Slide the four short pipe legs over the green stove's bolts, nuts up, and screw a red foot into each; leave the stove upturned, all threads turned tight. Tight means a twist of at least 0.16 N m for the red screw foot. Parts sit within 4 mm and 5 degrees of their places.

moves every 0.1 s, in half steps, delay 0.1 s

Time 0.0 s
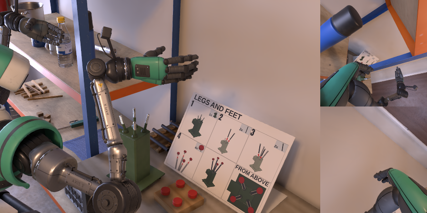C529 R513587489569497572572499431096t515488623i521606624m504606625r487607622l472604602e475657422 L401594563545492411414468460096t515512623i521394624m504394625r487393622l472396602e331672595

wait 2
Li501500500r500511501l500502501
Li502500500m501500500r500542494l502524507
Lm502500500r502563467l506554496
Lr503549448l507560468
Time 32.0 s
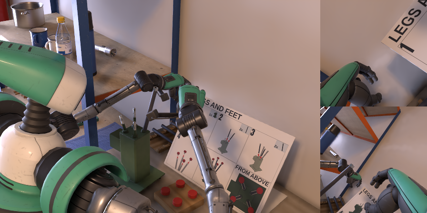C529 R519634502500571571508430571044t515517624i524576625m506576625r490540567l479539560e530643371 L524674591531587538423547456029t515475625i523431625m507431625r490460566l478461559e416670532

L496608520462488508500e518494492
L493600517467490508500
L494576510476494505500
L495550507485496505500
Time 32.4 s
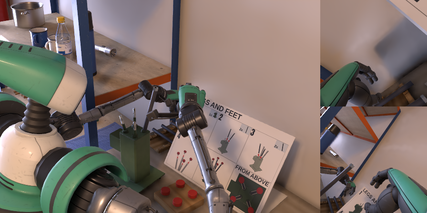C529 R519634502500571571508430571044t515517624i524576625m506576625r490540567l479539560e530643371 L523695594524595519425531442029t515475625i523431625m507431625r490460566l478461559e419669530

L499524504492498503500
hold
hold
L498498499
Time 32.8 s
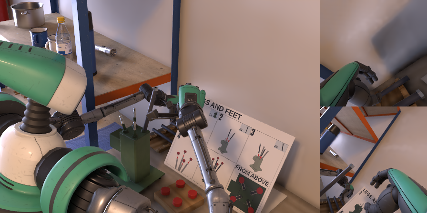C529 R519634502500571571508430571044t515517624i524576625m506576625r490540567l479539560e530643371 L523698594523596516425527440029t515475625i523431625m507431625r490460566l478461559e421668530

hold
hold
L502510501
L503522503
L507538505
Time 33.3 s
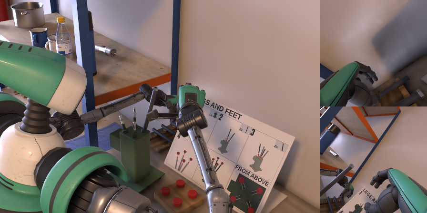C529 R519634502500571571508430571044t515517624i524576625m506576625r490540567l479539560e530643371 L523699594522596516425527440029t515475625i523431625m507431625r490460566l478461559e421668530

L508546507
L510548506
L509542506501498498500
L507528503
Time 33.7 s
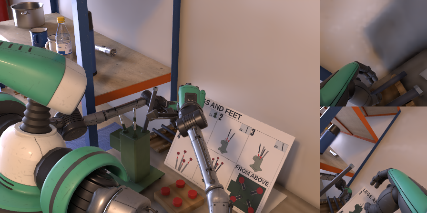C529 R519634502500571571508430571044t515517624i524576625m506576625r490540567l479539560e530643371 L525708595522596516425527440029t515475625i523431625m507431625r490460566l478461559e425667528

L503518503
L501506503500500500500
L500502500
hold
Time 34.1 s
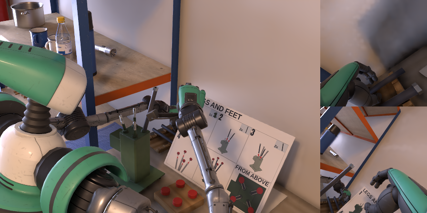C529 R519634502500571571508430571044t515517624i524576625m506576625r490540567l479539560e530643371 L526712596523596516425528440029t515475625i523431625m507431625r490460566l478461559e426666527

Lt500496500i500502500m500503500
Lt500493500i500504500m500505500
Li500504500m500505500
Lt500494500i500505500m500505500
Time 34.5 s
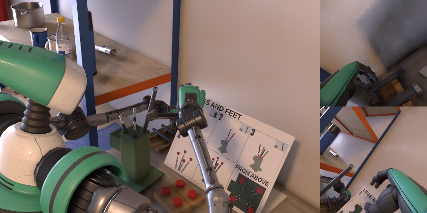C529 R519634502500571571508430571044t515517624i524576625m506576625r490540567l479539560e530643371 L526712596523596516425528440019t515470625i523435625m506436625r490460566l478461559e426666527

Lt500494500i500505500m500505500
Lt500494499i500505500m500506500
Li500505500m500506500
Lt500497499i500501500m500502499
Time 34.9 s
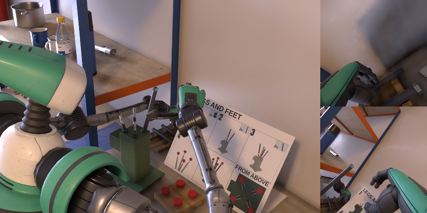C529 R519634502500571571508430571044t515517624i524576625m506576625r490540567l479539560e530643371 L526712596523596516425528440011t515466625i524440626m507440627r490460566l478461559e426666527

L500500500t500493498i500502499m499503498r500500499
Lt501488496i499503498m499505497r500500497l501500497
L500498500t501487496i499504498
L500494500t501488497r500500497
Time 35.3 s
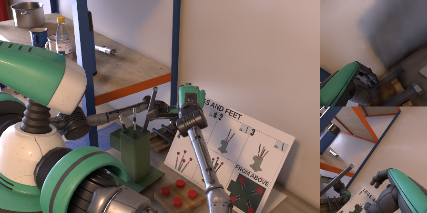C529 R519634502500571571508430571044t515517624i524576625m506576625r490540567l479539560e530643371 L526712596523596516425528440010t515465624i523440625m506440626r490460564l479461557e427666527

L500486500t501489497m500506497r500500497l501500498
L500472500l501499498
L500460500r500500497l500500498
L500458500l500500498
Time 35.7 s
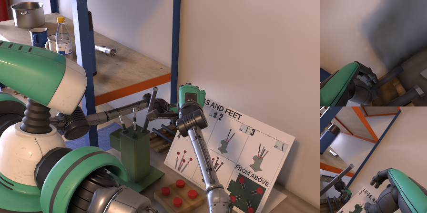C529 R519634502500571571508430571044t515517624i524576625m506576625r490540567l479539560e530643371 L526708596523596516425528440010t515465625i523440625m506440625r490460561l479460555e426666527

L500466500r500499497l500500498
L498480499
Lr500499498l500499498
hold
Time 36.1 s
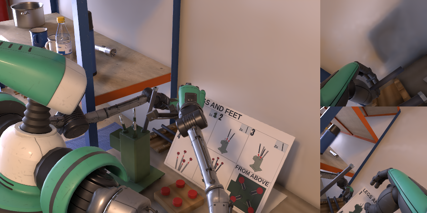C529 R519634502500571571508430571044t515517624i524576625m506576625r490540567l479539560e530643371 L526703596523596516425528440010t515465625i523440625m506440625r490459558l479460553e425665528

L500500500
Lr499499499l500499499
hold
L498492495501498498500
L494484489500494496500t500489497r500499499
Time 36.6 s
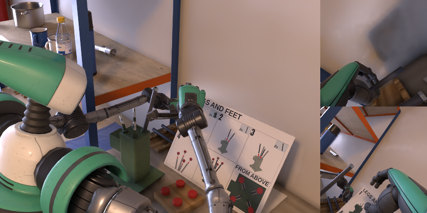C529 R519634502500571571508430571044t515517624i524576625m506576625r490540567l479539560e530643371 L526703596523596516425528440010t515465625i523440625m506440625r490458556l478459551e425665528

L487470478500486494500
L481452467500476489500
L472430456502468486500e459544501
L467416454504464484500e458528509
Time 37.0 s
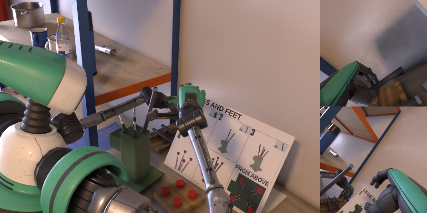C529 R519634502499571571508430571044t515517624i524576625m506576625r490540567l479539560e530643371 L522694590527594520437533429010t515465625i523440625m506440625r490457556l478459551e418674528

L462406456505466487500e468512511
L461402458506468490500e484504507
L459396462507472492500e496498505
L457394461509478495500e500492506
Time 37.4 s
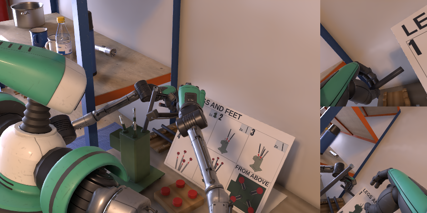C529 R519634502500571571508430571044t515517624i524576625m506576625r490540567l479539560e530643371 L515677583530591530456541420010t515465625i523440625m506440625r490457556l478459551e413676530

L457392463512486498500e504490506
L454392464513494501500e503486508
L455394467516504504500
L454394469519510506500
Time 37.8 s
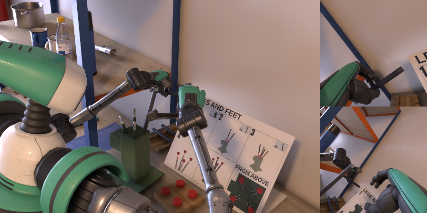C529 R519634502499571571508430571044t515517624i524576625m506576625r490540567l479539560e530643371 L505653576529587540462549421010t515465625i523440625m506440625r490457556l478459551e412674532

L455400467523518507500
L455404467527524507500
L456410469529528508500
L460418471529528508500
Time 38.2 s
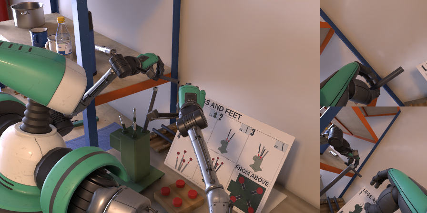C529 R519634502499571571508430571044t515517624i524576625m506576625r490540567l479539560e530643371 L498636570531581550452559435010t515465625i523440625m506440625r490457556l478459551e409671535

L464424472527528507500
L467432474528530505500e460478525
L469440475528530505500
L467444476530530506500
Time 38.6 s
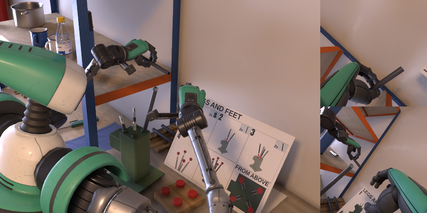C529 R519634502499571571508430571044t515517624i524576625m506576625r490540567l479539560e530643371 L490620564540570559437568462010t515465625i523440625m506440625r490457556l478459551e400666541

L469446477530530506500
L469448475530528506500
L472452474528528505500
L470456473529528503500
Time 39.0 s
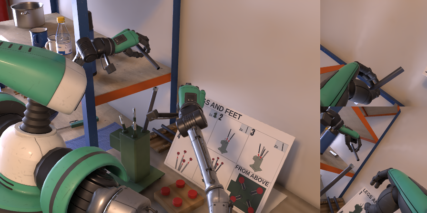C529 R519634502500571571508430571044t515517624i524576625m506576625r490540567l479539560e530643371 L484609560549559564429570490010t515465625i523440625m506441625r490457556l478459551e392663544

L471460471529528503500
L471464469531528504500
L473470465531528504500
L474480464531526504500
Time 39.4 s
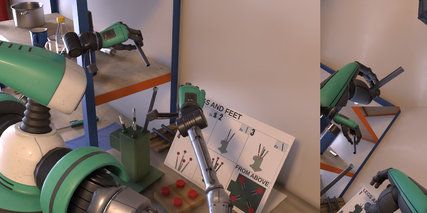C529 R519634502500571571508430571044t515517624i524576625m506576625r490540567l479539560e530643371 L479602553560546565428567519010t515465625i523440625m506441625r490457556l478459551e383661546

L477494461531526504500
L483508461532526502500
L489520463532526502500
L493530465532526502500
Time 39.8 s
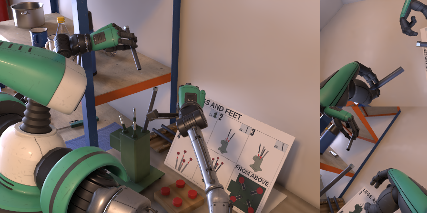C529 R519634502500571571508430571044t515517624i524576625m506576625r490540567l479539560e530643371 L476602545571533562433558546010t515465625i523440625m506441625r490457556l478459551e374663545

L497536469533526505500
L500542474533526505500
L503544477532526502500
L506546481532526502500
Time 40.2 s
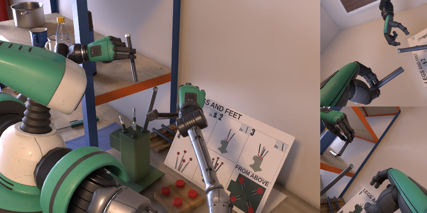C529 R519634502500571571508430571044t515517624i524576625m506576625r490540567l479539560e530643371 L476610539581521555442543569010t515465625i523440625m506441625r490457556l478459551e363665541

L507548483532526502500t499489496m500505498
L506548485533524505500
L504546484529522503500
L504542484523518501500
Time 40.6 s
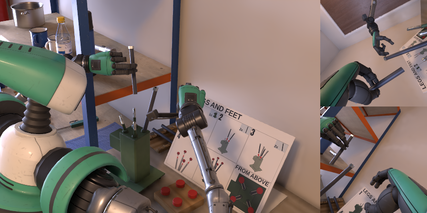C529 R519634502500571571508430571044t515517624i524576625m506576625r490540567l479539560e530643371 L478619536589512545454526585010t515465624i523440625m507440625r490457556l478459551e357667539

L503538486515514500500
L501528492508506501500
L500516496504502501500
hold
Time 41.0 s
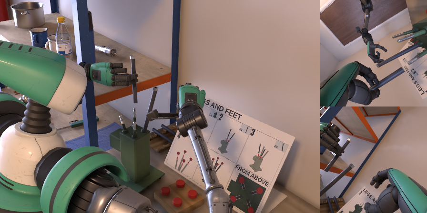C529 R519634502500571571508430571044t515517624i524576625m506576625r490540567l479539560e530643371 L478625534591509540459519589010t515465624i523440625m507440625r490457556l478459551e356670536

L501502498
hold
hold
L498502499497500503500
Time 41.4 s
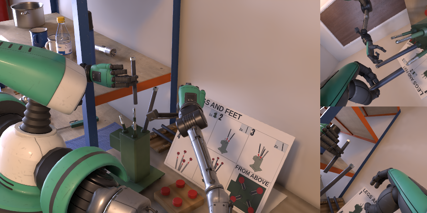C529 R519634502500571571508430571044t515517624i524576625m506576625r490540567l479539560e530643371 L478625534591509540459519589010t515465624i523440625m507440625r490457556l478459551e356671536

L499504497496502505500
L498508495496502505500
L500508496497500503500t501489497
L499504497497500501500
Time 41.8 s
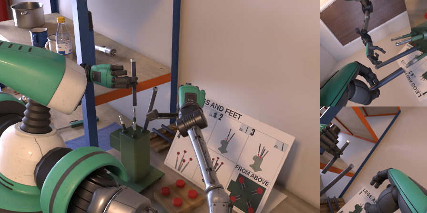C529 R519634502500571571508430571044t515517624i524576625m506576625r490540567l479539560e530643371 L478627533591512539459520589010t515465624i523440625m507440625r490457556l478459551e356670536

hold
hold
hold
L500502500
L499504497502500501500
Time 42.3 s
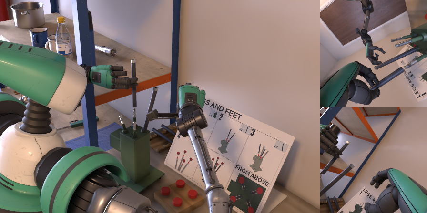C529 R519634502500571571508430571044t515517624i524576625m506576625r490540567l479539560e530643371 L478627533591513539459521589010t515465625i523440625m507440625r490457556l478459551e356670536

L499508497
L499512497
L500514496
L500514496
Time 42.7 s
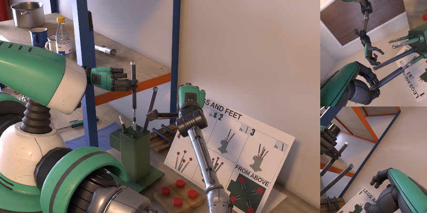C529 R519634502500571571508430571044t515517624i524576625m506576625r490540567l479539560e530643371 L478630532591513539459520589010t515465625i523440625m507440625r490457556l478459551e355671535

L500510496
L499508497
hold
hold
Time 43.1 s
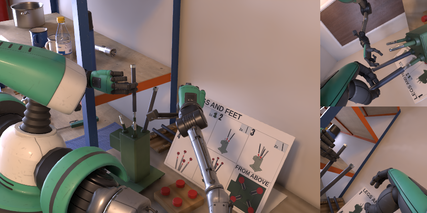C529 R519634502500571571508430571044t515517624i524576625m506576625r490540567l479539560e530643371 L478631532591513539459520589010t515465625i523440625m507440625r490457556l478459551e354672534

hold
L501508498
L500518496
L499532491501500498500
L500540489
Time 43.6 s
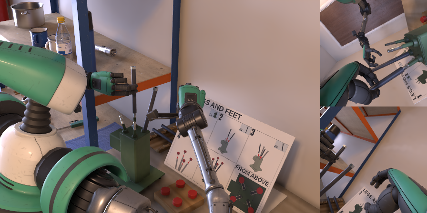C529 R519634502500571571508430571044t515517624i524576625m506576625r490540567l479539560e530643371 L478634531591513539459520589010t515465625i523440625m507440625r490457556l478459551e353673533

L500542489
L501534492
L500524494
L500514496t500492497i500503499m499504498
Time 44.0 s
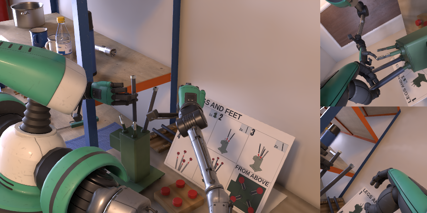C529 R519634502500571571508430571044t515517624i524576625m506576625r490540567l479539560e530643371 L478642530591512539459520589010t515465625i523440625m507440625r490457556l478459551e351677530

L499506497t500497500i500501500m500501500
Lt500501500i500499500m500499500
L500500500t500501500i500499500
Lt500502500i500498500m500498500
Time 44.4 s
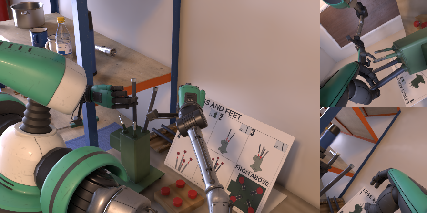C529 R519634502500571571508430571044t515517624i524576625m506576625r490540567l479539560e530643371 L478643529591512539459520589013t515466625i523439625m507439626r490457556l478459551e350677529

L500500500t500502500i500497500m500497500
Lt500507500i500494500m500495500r500501501l500501501
Lt500509499i500492500m500493499r500503503
Lt500507499i500495500r500502506l500501504
